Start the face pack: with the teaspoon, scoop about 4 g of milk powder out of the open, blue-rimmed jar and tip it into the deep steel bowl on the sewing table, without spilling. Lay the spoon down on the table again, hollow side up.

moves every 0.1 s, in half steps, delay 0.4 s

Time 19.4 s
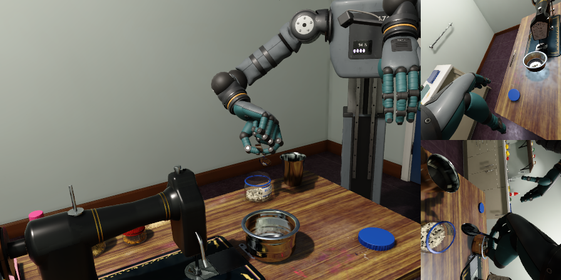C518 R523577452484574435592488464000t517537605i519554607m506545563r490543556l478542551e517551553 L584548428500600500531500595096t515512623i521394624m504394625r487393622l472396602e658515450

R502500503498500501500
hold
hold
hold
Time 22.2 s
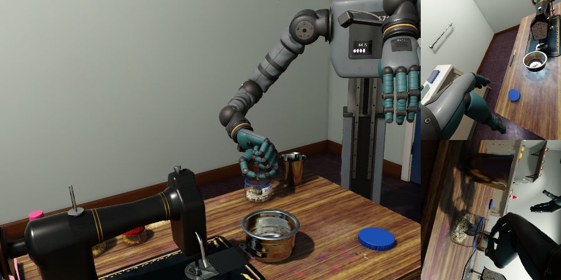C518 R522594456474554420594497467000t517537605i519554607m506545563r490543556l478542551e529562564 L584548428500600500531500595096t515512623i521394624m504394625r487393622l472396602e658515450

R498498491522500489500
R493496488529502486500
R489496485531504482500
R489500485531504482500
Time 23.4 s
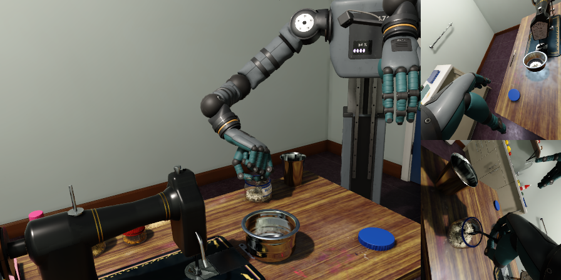C518 R519596455494592461590488458000t518537605i519554607m506545563r490543556l478542551e518553543 L584548428500600500531500595096t515512623i521394624m504394625r487393622l472396602e658515450

R499492496534500485500
R500486493532502486500
R493476483525514489500
R488468474518524491500
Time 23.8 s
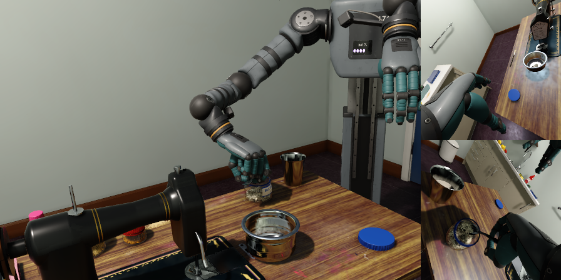C518 R518596453505599486588489453000t518537605i519554607m506545563r490543556l478542551e519549528 L584548428500600500531500595096t515512623i521394624m504394625r487393622l472396602e658515450

R486474468511532495500
R486484463504536499500
R485494466501538502500
R488496467500538500500
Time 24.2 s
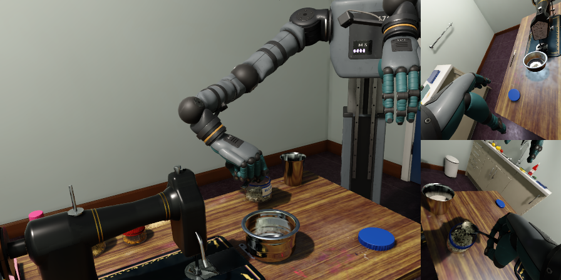C518 R517593451515599508585491447000t518537605i519554607m506545563r490543556l478542551e522540511 L584548428500600500531500595096t515512623i521394624m504394625r487393622l472396602e658515450

R489498468500536500500
R492498469498536501500
R493498470498538501500
R494496472498538501500
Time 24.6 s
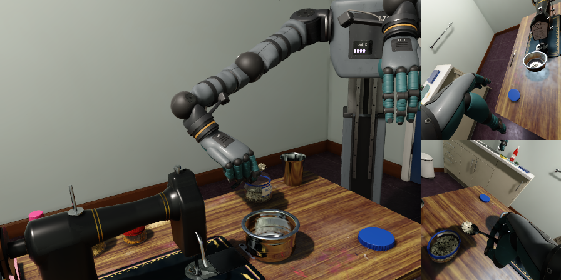C518 R513590442520598509568493427000t518537605i519554607m506545563r490543556l478542551e524533503 L584548428500600500531500595096t515512623i521394624m504394625r487393622l472396602e658515450

R496496471498536501500
R497498472500536500500
R497498472500536500500
R500498473500538500500
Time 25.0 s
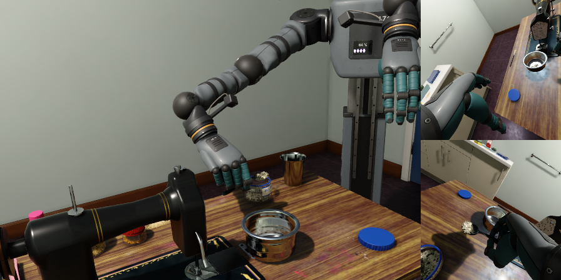C518 R510590434522597503544492411000t518537605i519554607m506545563r490543556l478542551e524536505 L584548428500600500531500595096t515512623i521394624m504394625r487393622l472396602e658515450

R501498474498538501500t502514493
R503498473498536501500e510516497
R504504465500536503500
R506508458501536504500
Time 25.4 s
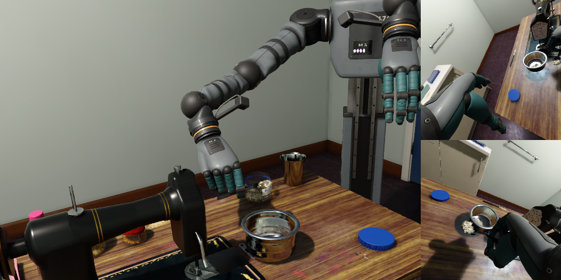C518 R508590427522597497518493402000t518537605i519554607m506545563r490543556l478542551e523539508 L584548428500600500532500595096t515512623i521394624m504394625r487393622l472396602e658515450

R507508462500528507500
R508506470500518507500
R505504484499510506500
hold
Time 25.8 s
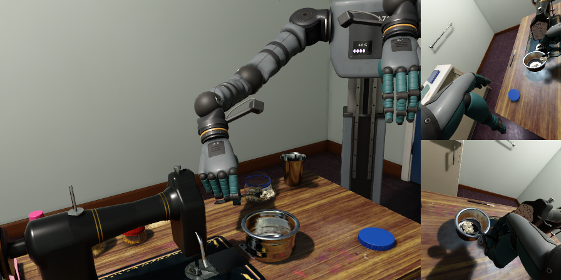C518 R508590419519598490490492401000t518537605i519554607m506545563r490543556l478542551e525543509 L584548428500600500531500595096t515512623i521394624m504394625r487393622l472396602e658515450

hold
hold
hold
hold
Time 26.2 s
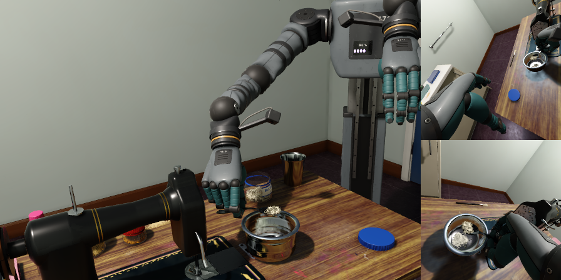C518 R508592412513598488475492403000t518537605i519554607m506545563r490543556l478542551e528542504 L584548428500600500531500595096t515512623i521394624m504394625r487393622l472396602e658515450

R504498505
R505498506
hold
hold
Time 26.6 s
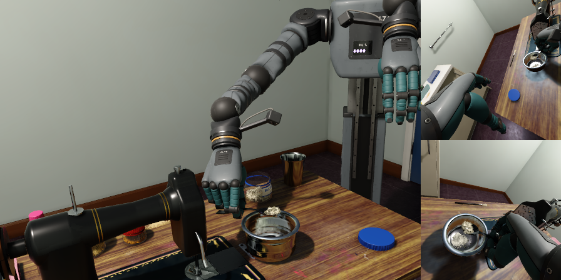C518 R508592412513598488475491404000t518537605i519554607m506545563r490543556l478542551e528542504 L584548428500600500531500595096t515512623i521394624m504394625r487393622l472396602e658515450

hold
R502494499500494507500
R501492494500488517500
R503490490499484523500
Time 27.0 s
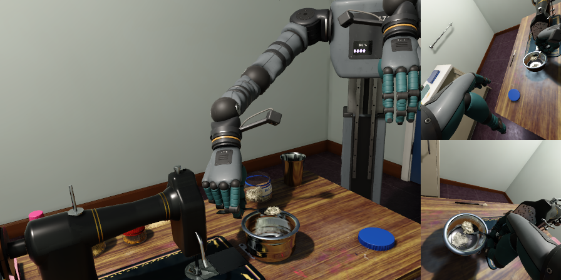C518 R508593412513598488475491404000t518537605i519554607m506545563r490543556l478542551e528542505 L584548428500600500531500595096t515512623i521394624m504394625r487393622l472396602e658515450

R503490490500480527500
R502490489500478530500
R503490488498478531500
R507490490498480531500
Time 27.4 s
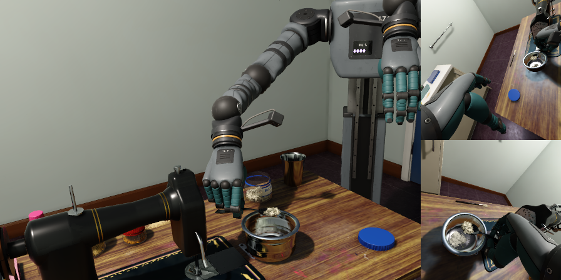C518 R508592411508599488480490403000t518537605i519554607m506545563r490543556l478542551e529541504 L584548428500600500531500595096t515512623i521394624m504394625r487393622l472396602e658515450

R510488490500480530500
R508490491498478531500
R510490490494478529500
R510490493491480529500
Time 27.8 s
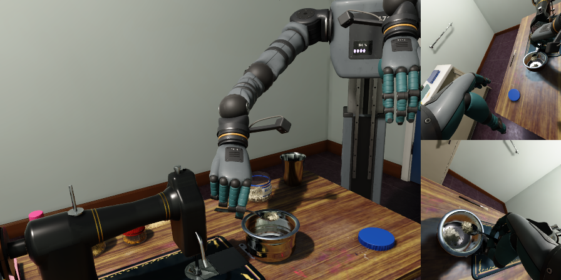C518 R507590407485598487501487401000t518537605i519554607m506545563r490543556l478542551e530540501 L584548428500600500531500595096t515512623i521394624m504394625r487393622l472396602e658515450

R508490494489480528500
R509490496487478527500
R512490496487478527500
R513492498487480527500
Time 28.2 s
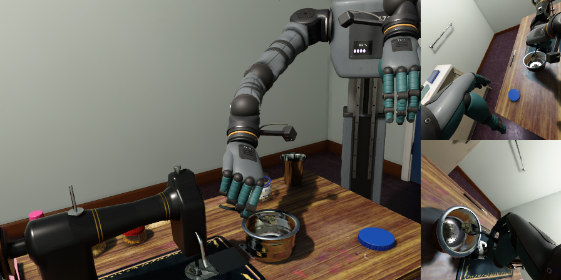C518 R507588404465592480520486403000t518537605i519554607m506545563r490543556l478542551e530541502 L584548428500600500531500595096t515512623i521394624m504394625r487393622l472396602e658515450

R513492498487480527500
R514492499489478528500
R514494499489478528500
R516496501487480527500
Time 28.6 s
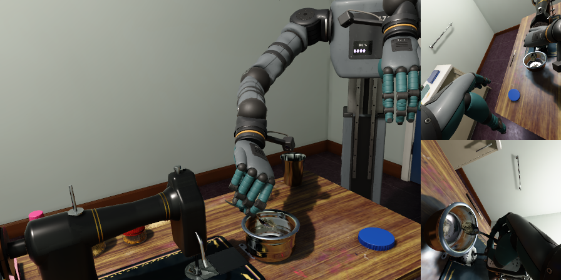C518 R508586402451580465539484409000t518537605i519554607m506545563r490543556l478542551e528543505 L584548428500600500531500595096t515512623i521394624m504394625r487393622l472396602e658515450

R517494503485482526500
R518492507482486526500
R519492509477488527500e521546522
R520494510477490527500e531552522
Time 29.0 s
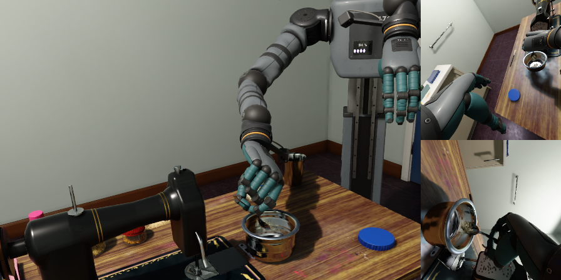C518 R511584400443565449556486418000t518537605i519554607m506545563r490543556l478542551e527546509 L584548428500600500531500595096t515512623i521394624m504394625r487393622l472396602e658515450

R518496511477490527500e531542519
R517496513476490528500
R517500513477490527500
R515500511481492521500
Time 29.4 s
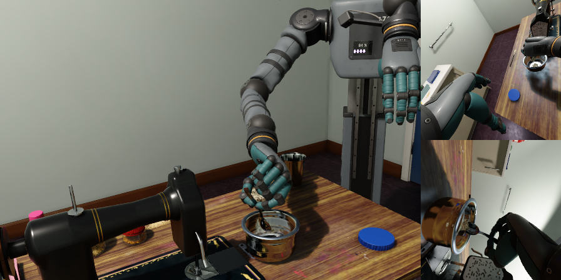C518 R514582401438544435567487427000t518537605i519554607m506545563r490543556l478542551e528553514 L584548428500600500531500595096t515512623i521394624m504394625r487393622l472396602e658515450

R510500507487494517500
R506498505493496510500
R502496503498500501500t502514493i503486490
R500486500505504494500
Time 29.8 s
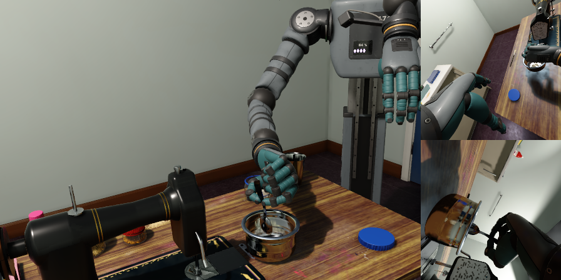C518 R517581402437519424575489435000t518537605i519554607m506545563r490543556l478542551e533561519 L584548428500600500532500595096t515512623i521394624m504394625r487393622l472396602e658515450

R498470497512506486500
R495456496519508481500e499494486
R494452499521508477500e513500481
R499454516521506475500
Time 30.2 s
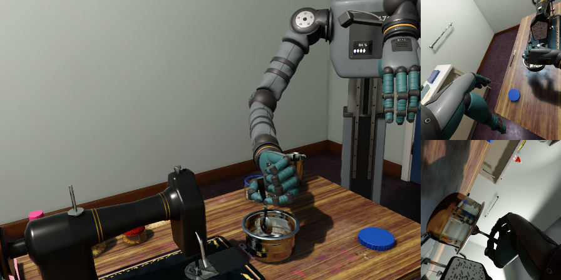C518 R517580403438513423576490436000t518537605i519554607m506545563r490543556l478542551e534562521 L584548428500600500531500595096t515512623i521394624m504394625r487393622l472396602e658515450

R494462539521508477500
R491478569517508483500
R492492590514506485500
R493498599511504487500
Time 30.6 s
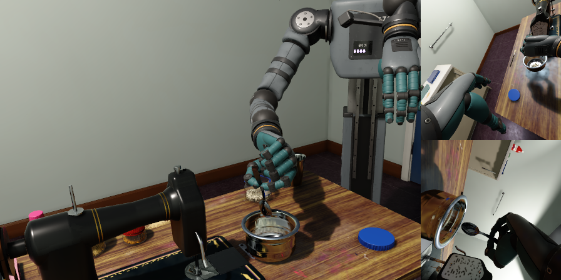C518 R516572403437533430571488431000t518537605i519554607m506545563r490543556l478542551e535562519 L584548428500600500531500595096t515512623i521394624m504394625r487393622l472396602e658515450

R493502602509504488500e476504579
R493504602509504488500e476496582
R495504601509504488500e482492583
R495504601511504487500e484486583
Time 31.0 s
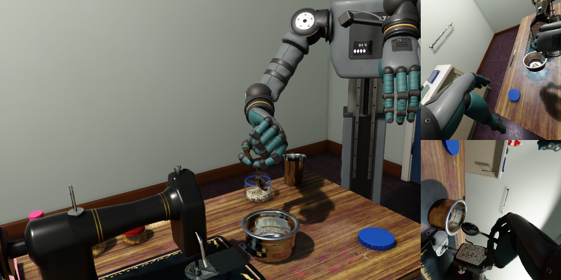C518 R514569419439549438566488426000t518537605i519554607m506545563r490543556l478542551e533564527 L584548428500600500532500595096t515512623i521394624m504394625r487393622l472396602e658515450

R497506597509504488500e489482583
R502520580
R507534560500504500500
R509536536498502504500
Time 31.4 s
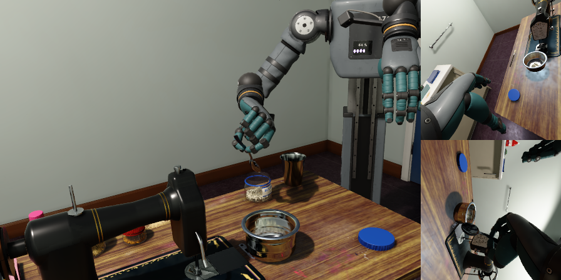C518 R512569441443558443563487423000t518537605i519554607m506545563r490543556l478542551e529564546 L584548428500600500532500595096t515512623i521394624m504394625r487393622l472396602e658515450

R510530517498500507500
R508518507
hold
R501500502
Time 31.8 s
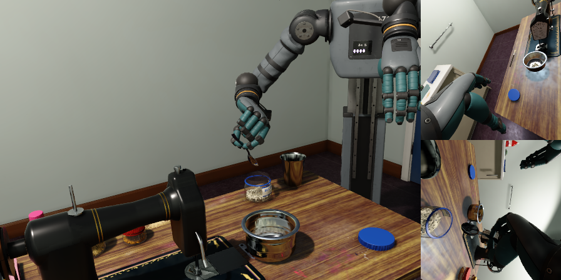C518 R512575457443561445561487422000t518537605i519554607m506545563r490543556l478542551e530562564 L584548428500600500532500595096t515512623i521394624m504394625r487393622l472396602e658515450

hold
hold
hold
R502498499
hold
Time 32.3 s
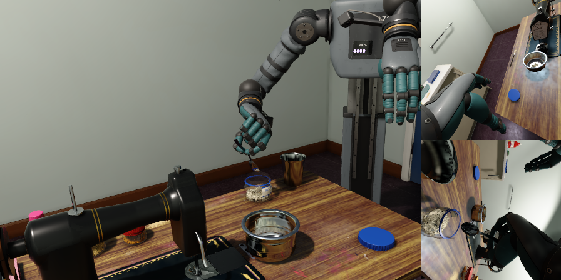C518 R513578458442560445561488422000t518537605i519554607m506545563r490543556l478542551e533564567 L584548428500600500531500595096t515512623i521394624m504394625r487393622l472396602e658515450

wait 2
R508506504493502508500
R512514506487504517500
R517522510482506523500
R520528510480506527500e579534516
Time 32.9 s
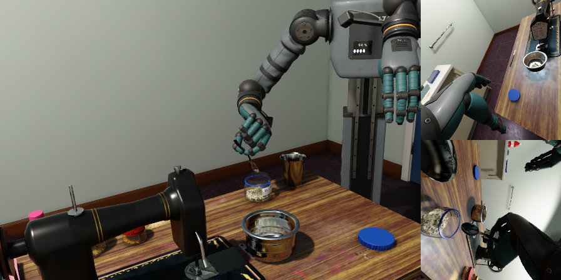C518 R513578458442560445561488422000t518537605i519554607m506545563r490543556l478542551e533564567 L584548428500600500532500595096t515512623i521394624m504394625r487393622l472396602e658515450

R520532507486502525500e572528507
R518532501492500523500e550520498
R512530496498500514500e530514493
R510524493502500506500
